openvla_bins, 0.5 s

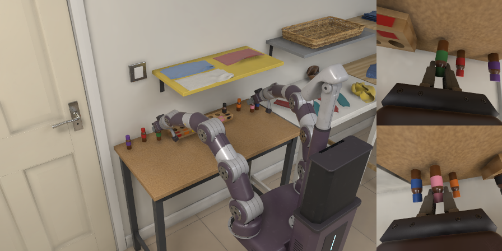R 359 -138 1968, -41 19 89, -84 31 -45, 22. L -159 14 1744, -41 21 89, -84 30 -46, 22. Base. Camera 1027, -2 -84 -54

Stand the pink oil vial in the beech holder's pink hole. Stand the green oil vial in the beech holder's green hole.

115 114 104 128 128 128 51 165 110 110 128 128 128 51 128 128 128
